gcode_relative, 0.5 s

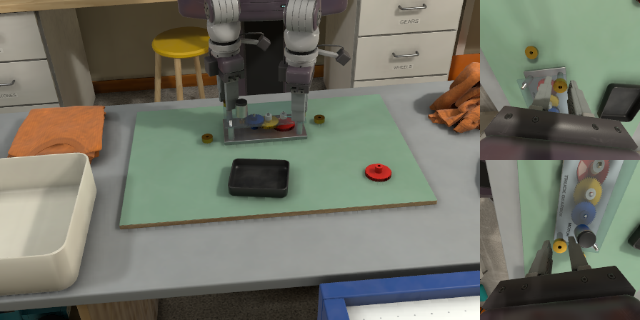R 366 -79 841, 0 0 -100, 91 42 0, 32. L 420 83 841, 0 0 -100, 98 -19 0, 32. Base. Camera 1485 22 1493, -80 -6 -59, -4 100 -5

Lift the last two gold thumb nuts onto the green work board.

T1 G91 G1 X0.1 Y0.4 Z0.0 A-0.1 B0.1 C-26.2 S17.5
T2 G91 G1 X0.9 Y0.2 Z-0.3 A-0.1 B-0.1 C-26.2 S19.1
